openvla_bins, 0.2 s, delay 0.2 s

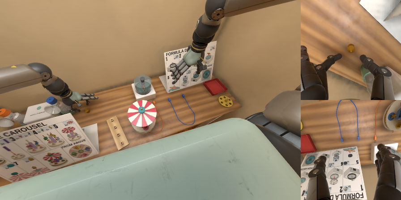R 201 -142 553, 0 52 86, -96 23 -14, 126, tips 0 -75 145, 23 74 147, 0 74 147, -23 74 147. L -454 46 672, 0 52 85, -64 66 -40, 46, tips 0 32 145, 23 -103 129, 0 -31 146, -23 -101 131. Base. Camera 668, 0 -52 -86

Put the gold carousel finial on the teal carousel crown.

128 128 128 128 128 128 255 128 128 128 128 128 128 128 128 128 128 128 128 130 135 137 130 127 126 78 128 123 127 128 130 130 128 134 127 128 130 130 128 128 128
